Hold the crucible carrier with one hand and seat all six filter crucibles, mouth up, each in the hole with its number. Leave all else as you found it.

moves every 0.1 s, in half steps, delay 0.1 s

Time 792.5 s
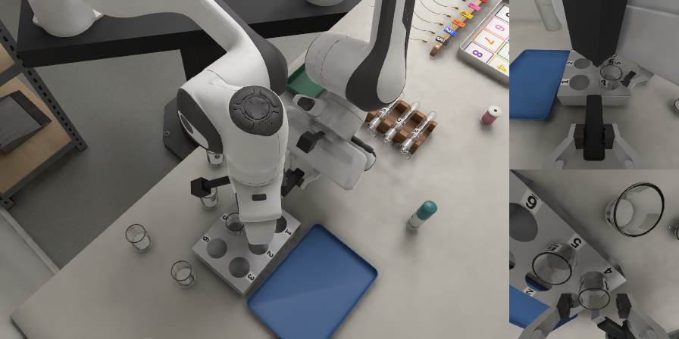C563 R502677326500600499491501600050e422601412 L520680336444547432423500564020e550571444

R447446512
R427472520502500500500
R418498523
R425516520
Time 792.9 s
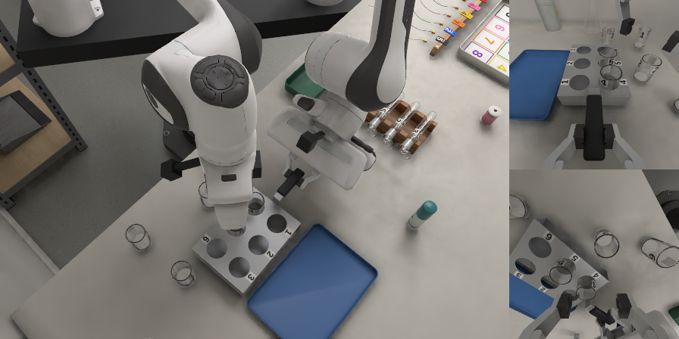C563 R489668329500600499491501600050e414585416 L520680336444547432423500564020e550571444

R451532513
R476538506
R495526503
hold
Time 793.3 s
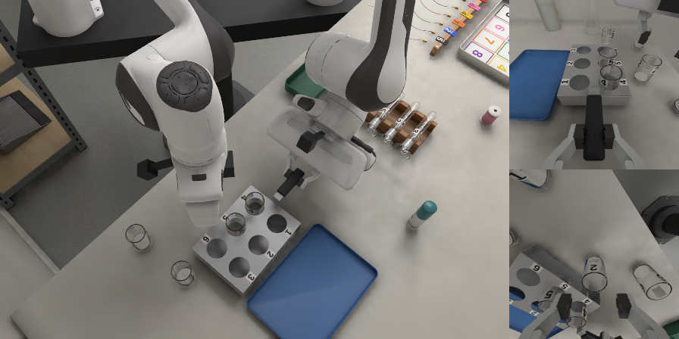C563 R480675332500600500491500600050e409578417 L520680336444547432423500564020e550571444

R500498498
hold
R500504500
R500518502
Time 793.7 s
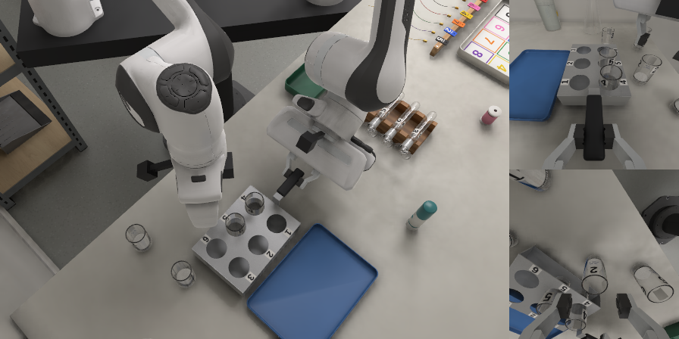C563 R480675331500600500491500600050e409578417 L520680336444547432423500564020e550571444

R500536502
R500546502
R500542502
R502524500
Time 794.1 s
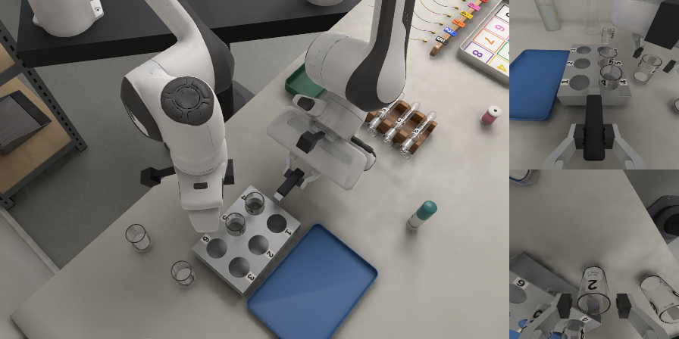C563 R479682332500600500491500600050e410581416 L520680336444547432423500564020e550571444

hold
hold
R500498500500500500477
hold
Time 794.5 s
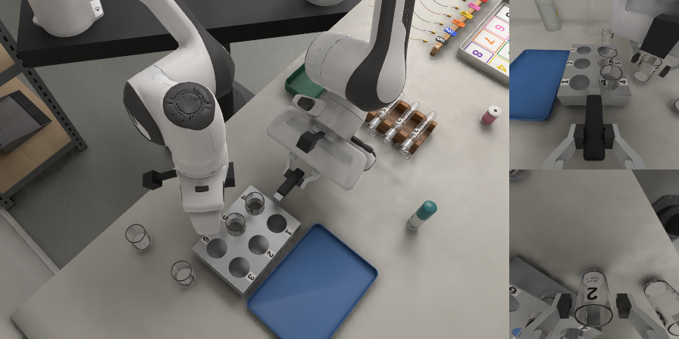C563 R480684332500600500491500600050e411582415 L520680336444547432423500564020e550571444

hold
hold
hold
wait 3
R500478500
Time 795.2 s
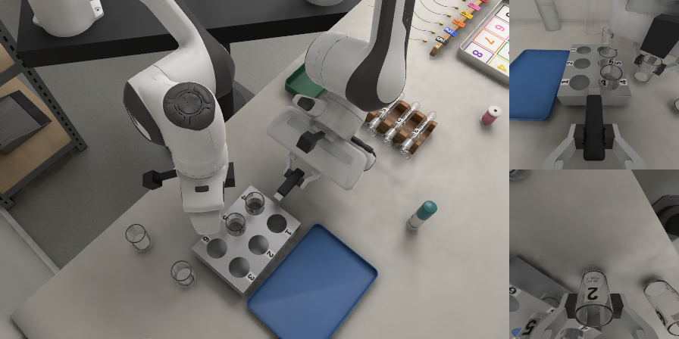C563 R480684332500600500491500600036e411582415 L520680336444547432423500564020e550571444

R500456500
R500440500500504500500
R500444502502506500500
R498444500500506500500 L495498505500504500500
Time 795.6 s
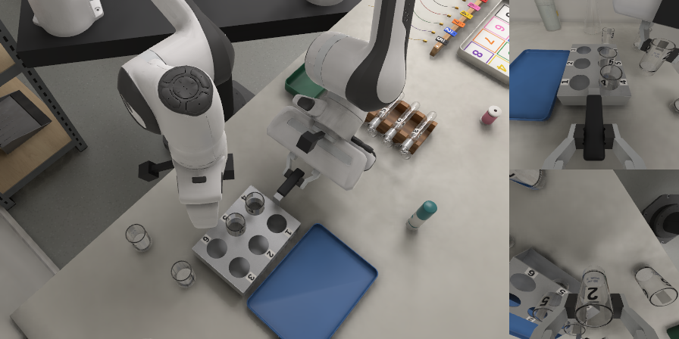C563 R480675332500600500493500600036e409579417 L520680336444547432423500564020e550571444

R500448498500508500500 L489498512500506500500
R505458495 L486500520500508500500
R513468488500504500500 L484500521500510500500
R520480481500506500500 L483498523500510500500
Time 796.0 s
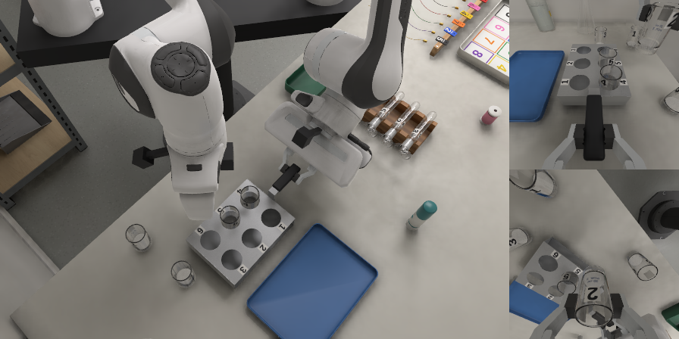C563 R480664331500600500497500600036e408575419 L518680340440547435426500568020e550570445

R525490474500506500500 L479500524500510500500
R528498473500504500500 L481500525500510500500
R528502473500504500500 L483500523500510500500
R527506475500506500500 L486498520500510500500
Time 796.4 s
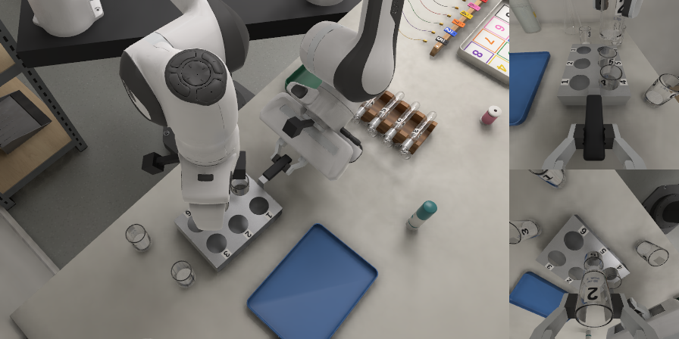C563 R486662326500600500501500600036e411581416 L513680345436547440432500573020e550568447

R523514474498506500500 L487500514500508500500
R518524483498504500500 L495500507
R510532490500504500500
R503536494500504500500
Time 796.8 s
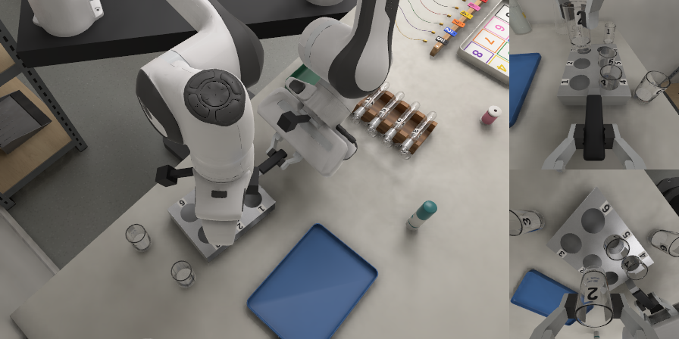C563 R491666321500600500505500600036e416590413 L511680348433547442435500576020e550567448

R500536498
R500522500
R500506500
hold
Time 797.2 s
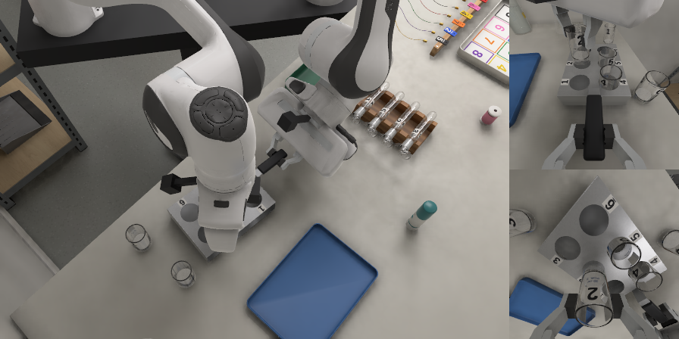C563 R491672321500600500506500600036e417594412 L511680347433547443435500576020e550567448

hold
R500508500
R498516500500500502500
R498516500
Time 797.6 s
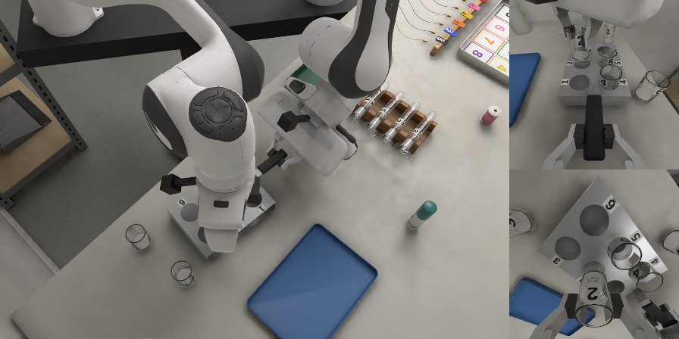C563 R491673321500600500507500600036e417594412 L511680348433547443435500576020e550567448

R500512500
R502516500
R500524502
R500528502
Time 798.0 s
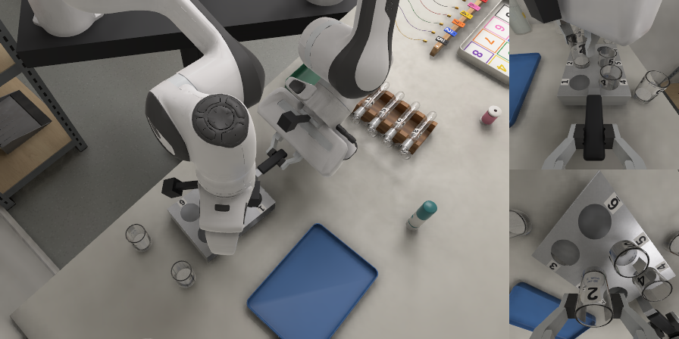C563 R491677321499600500507500600036e417596411 L511680348433547443435500576020e550567448

R500526500
R500524500
R500520500
hold
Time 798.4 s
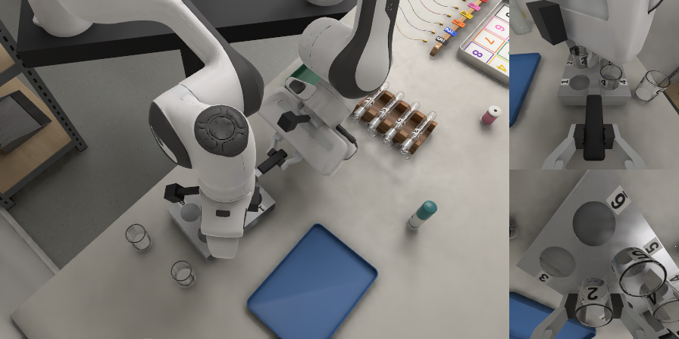C563 R490682321499600500507500600036e418598410 L511680348433547443435500576020e550567448

hold
hold
R500502500500500500514
hold
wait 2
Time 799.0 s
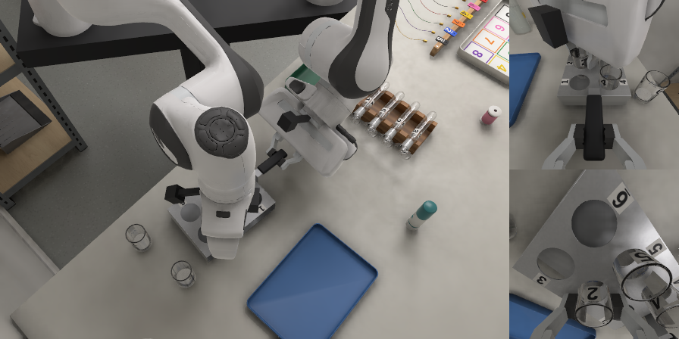C563 R491683321499600500507500600036e418598410 L511680348433547443435500576020e550567448

hold
hold
R500486500
R500462500
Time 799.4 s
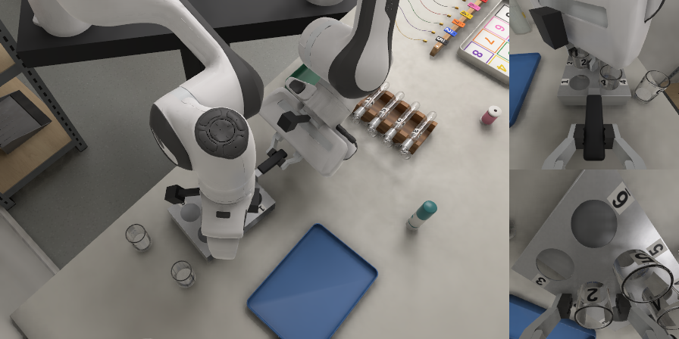C563 R490683321499600500507500600050e418599410 L511680348433547443435500576020e550567448

R497446518500504500500
R486448550500510500500
R481460578500512500500
R476478591500512500500
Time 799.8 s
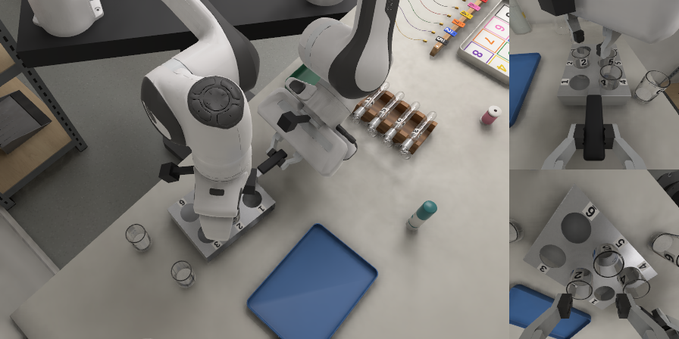C563 R489673328500600500511501599050e415588414 L511680348433547443435500576020e550567448

R475496597502514500500
R474502599502514500500
R479508584500510500500
R484518560502508500500e496472532
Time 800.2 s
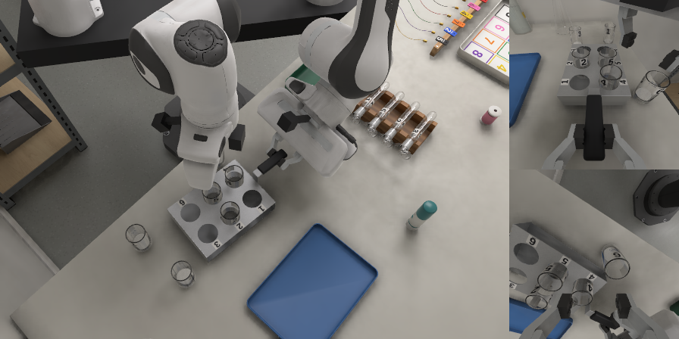C563 R483672349500600499522501598050e409570426 L511680348433547443435500576020e550567448

R490520531
R498510512
R500502502500500500500
hold
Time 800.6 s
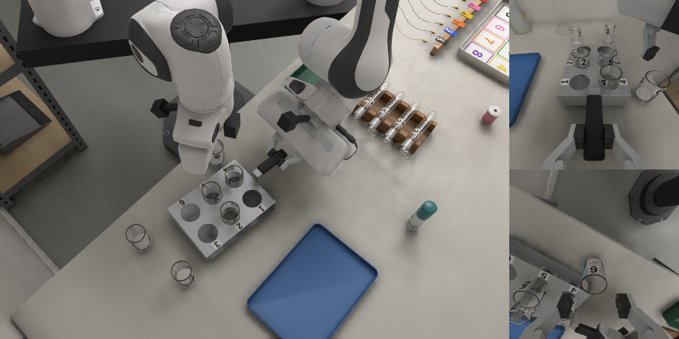C563 R482675355500600500524500597050e409566430 L511680348433547443435500576020e550567448

hold
R500518500
R500538500
R500548500
R500542500
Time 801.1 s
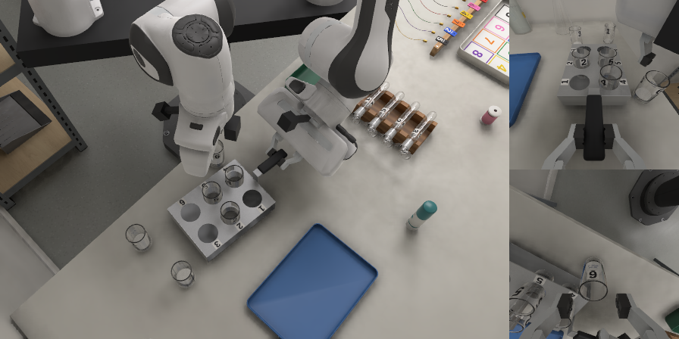C563 R482679356500600500524500597050e410568429 L511680348433547443435500576020e550567448

R502524500
R500508500
R500498500
R500500502500500500477
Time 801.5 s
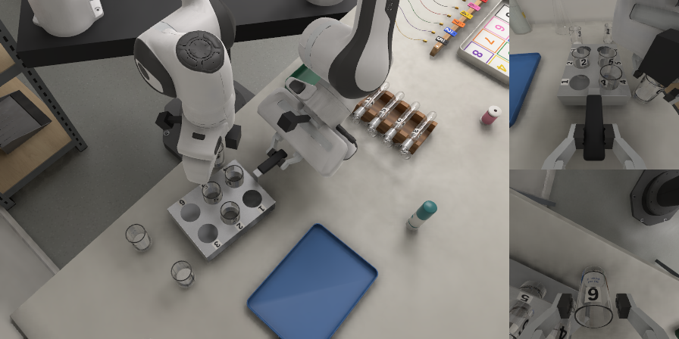C563 R482684355500600500524500597050e411570427 L511680348433547443435500576020e550567448

hold
hold
hold
hold
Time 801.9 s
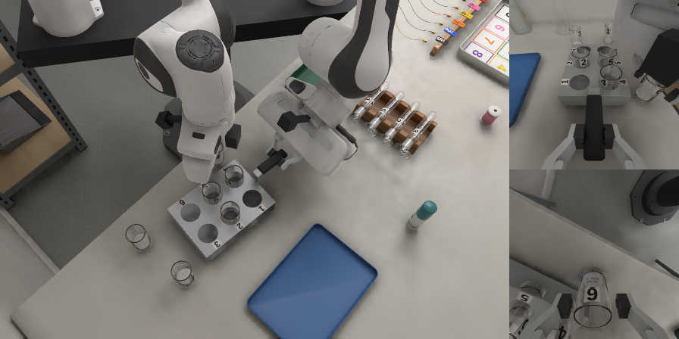C563 R482684356500600500524500597046e411570427 L511680348433547443435500576020e550567448

hold
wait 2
R500476500
R500450500500498500500
R500422498500496500500
